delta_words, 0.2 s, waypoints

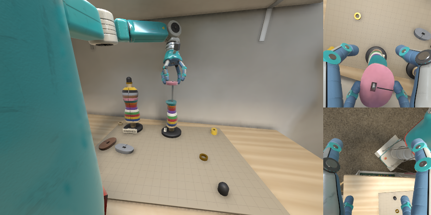R 320 -176 -142, -12 94 -33, -63 19 75, 126, tips 0 -73 123, 72 0 123, 0 72 123, -72 0 123. L 53 36 509, 3 95 -30, -63 -21 -75, 79, tips 0 46 123, 46 0 123, 0 -47 123, -46 0 123. Base. Head 56 18. Camera 334, 0 31 95, 100 0 0

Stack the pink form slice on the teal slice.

R left 1 tipaway 1r500500500 L down 8 tipaway 0 close 16t500500500i500500500m500530492r530500493 B500500500 E499500
